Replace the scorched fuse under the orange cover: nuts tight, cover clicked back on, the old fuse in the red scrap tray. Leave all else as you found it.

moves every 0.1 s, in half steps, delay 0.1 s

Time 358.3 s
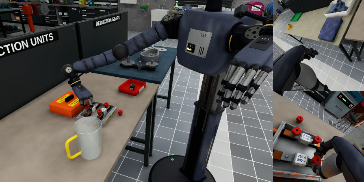C529 R434649472500600500581500441020t515529624i524564625m506565625r490543556l478542551e479583518 L562553347500600500582500558096t515512623i521394624m504394625r487393622l472396602e645554354

R500504500501548502500
R498506501501578502500
R498506501498600501500
R500504503497608500500t500516495m499494498
R500504500497610500500
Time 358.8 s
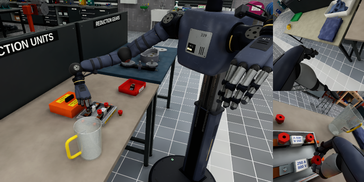C529 R434649472499600501531501405020t516529624i524564625m506564624r490543556l478542551e488593540 L562553347500600500582500558096t515512623i521394624m504394625r487393622l472396602e645554354

R500504497500606500500e563542562
R499504498498604501500e575562523
R497504500498604501500e575566499
R498504501500604500500
R497504500500606500500
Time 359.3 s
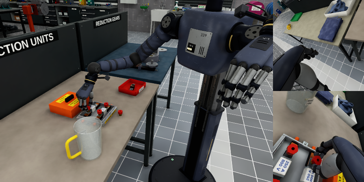C529 R435649472500600500440500420020t515529624i523564625m506564624r490543556l478542551e505607546 L562553347500600500582500558096t515512623i521394624m504394625r487393622l472396602e645553354

R497504500500610500500
R498504501501614502500
R498504501501614502500
R498504501501614502500
R498504501502614499500e488494400
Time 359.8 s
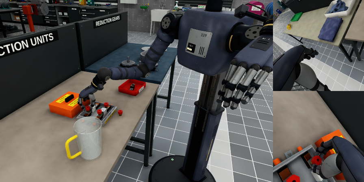C529 R435649471500600499400500507020t514529624i523563625m506564624r490543556l478542551e516617522 L562553347500600500582500558096t515512623i521394624m504394625r487393622l472396602e645553354

R498504501502602499500e463478426
R498502501503580500500
R500502503501552502500
R500502503500524500500
hold
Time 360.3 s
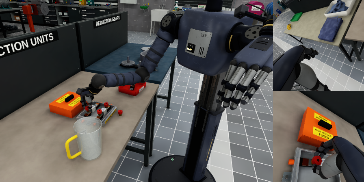C529 R434649471499600500429500571020t514529624i523563625m506565624r490543556l478542551e511614508 L562553347500600500582500558096t515512623i521394624m504394625r487393622l472396602e645554354

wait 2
Rt501508498i500496499m500497499
R500500503t499500500i500500501m500500501
Rt500499500i500502500m500502500
R498500501500496500500t500498500i499503500m500503500
R500502500500478500500t500497499i500504499m500504499
R500500500500452500500t500498500m500502500
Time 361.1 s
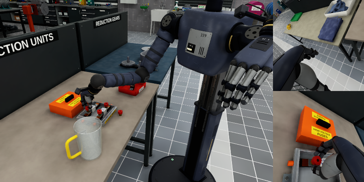C529 R434649471500600500428500569025t514526624i523566626m506567625r490543556l478542551e511614510 L562553347500600500582500558096t515512623i521394624m504394625r487393622l472396602e645554354

R500500503500422500500t500498500i500502500e505510585
R500500503500400500500i500502500m500501500r500498504l500499504
R501500502500390500500t501499500m500501500r500499504l500499503
R500500500500388500500r500498507l501498506e481474616
R500498500499388498500i500501500r500499504l500500503
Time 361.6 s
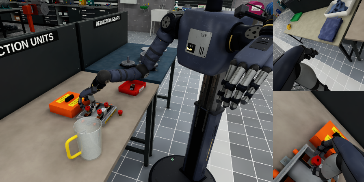C529 R434649472500600501400500495031t514524624i523569625m506569625r490542559l478541554e510613536 L562553348500600500582500558096t515512623i521394624m504394625r487393622l472396602e645553354

R502498499499388498500r500500504l500500503
R500498500497394500500r500500502l500500502
R498498501497400500500r500500502
R498498501497404500500m501501501r500500502
R497498500497406500500r500500502l501500501
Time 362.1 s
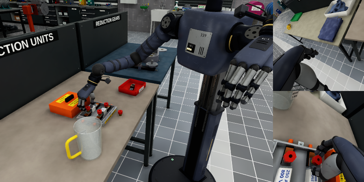C529 R435649472500600502448501415031t515524624i523570625m506569625r490541564l478540558e498598551 L562553347500600500582500558096t515512623i521394624m504394625r487393622l472396602e645554354

R497498500499404498500r500499501
R497498500499400498500r500499501
R499498498499394498500l500499501
R499498498500390500500
R499498498500394500500t500504501i500496501m500495500
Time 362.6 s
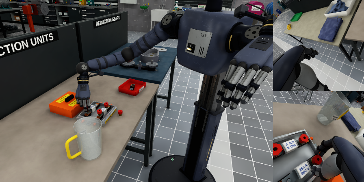C529 R434649472500600500537500407032t515524624i523570625m507570625r490540566l479539559e484590534 L561553347500600500582500558096t515512623i521394624m504394625r487393622l472396602e645554354

R499498498500414500500
R502498499500448500500t500504500i500495500m500494500
R501498502503498500500t500506500i500493500m500494500
R500500503503544500500t500501500i500493500m500494500
R500500503500582500500t500502499i500498499m500499499
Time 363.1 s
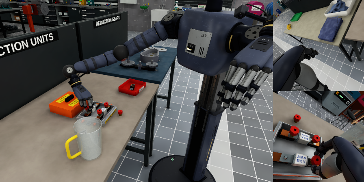C529 R434649471500600501572501431022t514527625i524564626m507564626r490540566l478539560e481586525 L561553347500600500582500558096t515512623i521394624m504394625r487393622l472396602e645554354

R501502504498602501500t501509498i499496498m499496498r500500499l501500499
R500502506500610500500t503516495i499494497m499494497r500500497l501500497e552534611
R501500502500608500500t504519494i499491497m499491496
R502500499498606501500t503517495i499490497r500500497l501500497e564546556
R503498497498604501500r500500497l501501497e581574512
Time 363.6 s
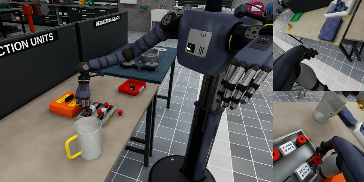C529 R434649472500600501489501401020t514529624i524564625m506563625r490540564l479539557e494597548 L561553347500600500582500558096t515512623i521394624m504394625r487393622l472396602e645553354

R502498499498604501500r500500497e579574488
R500500500498604501500t504517495r500500497l500500498
R502500499500606503500r500500497l500500498
R502498499501610502500
R499498498501614502500
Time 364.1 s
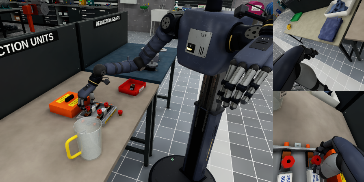C529 R434649472500600500412500452020t514529624i524563625m506563625r491540559l479539553e511613539 L562553347500600500582500558096t515512623i521394624m504394625r487393622l472396602e645553354

R499498498501614502500r500501498l500501499
R500498497501614502500e515514385
R500500497501614502500e480490406
R500498497501598502500i498491497m500492497r499501499l500501499e460476434
R499498498501574502500t503515496i498492498
